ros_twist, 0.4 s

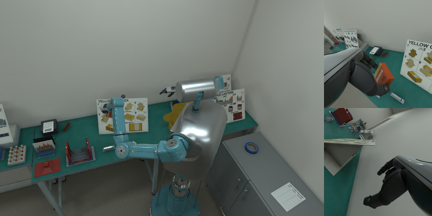R 414 -505 234, 55 -6 -84, 72 54 43, 47, tips 15 5 124, 15 89 125, 6 43 75. L 579 70 412, 6 -30 -95, -98 -21 0, 30, tips 15 -15 124, 15 -75 125, 6 -45 62. Base. Camera -155 912 1472, 28 -68 -68, -90 -43 6

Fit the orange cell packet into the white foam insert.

right_twist: {linear: {x: 0.093, y: 0.152, z: 0.140}, angular: {x: 0.38, y: -0.32, z: 0.13}}
right_gripper: {position: 0.047}
right_thumb: {thumb_x: 0.000, thumb_y: 0.000, thumb_z: 0.000}
right_index: {index_x: 0.000, index_y: 0.000, index_z: 0.000}
right_middle: {middle_x: 0.000, middle_y: 0.000, middle_z: 0.000}
left_twist: {linear: {x: -0.012, y: -0.039, z: 0.114}, angular: {x: -0.45, y: -0.26, z: 0.27}}
left_gripper: {position: 0.016}
left_thumb: {thumb_x: 0.000, thumb_y: 0.000, thumb_z: 0.000}
left_index: {index_x: 0.000, index_y: 0.000, index_z: 0.000}
left_middle: {middle_x: 0.000, middle_y: 0.000, middle_z: 0.000}
cmd_vel: {linear: {x: 0.000, y: 0.000}, angular: {z: 0.000}}
